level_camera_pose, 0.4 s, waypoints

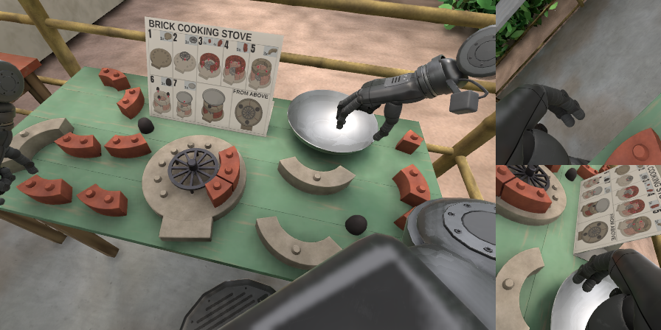R 263 361 360, 0 100 0, -88 0 48, 65, tips 15 7 125, 23 88 126, 6 86 126, -10 40 66, -21 39 60. L -484 428 244, 0 100 0, 42 0 91, 64, tips 15 -7 124, 24 -86 126, 7 -86 125, -10 -40 66, -22 -39 60. Base. Head -29 52. Camera 1343, 2 82 58, 100 -3 0
R566590340500600500412500548065t500500500i500500500m500500500r500500500l500500500 L379607311500600500542500591064t500500500i500500500m500500500r500500500l500500500 B500500500 E500500

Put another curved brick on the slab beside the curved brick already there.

R606606329500600500401500513065t500501500i500498499m500500499r499500500 L377614318500600500516500599065
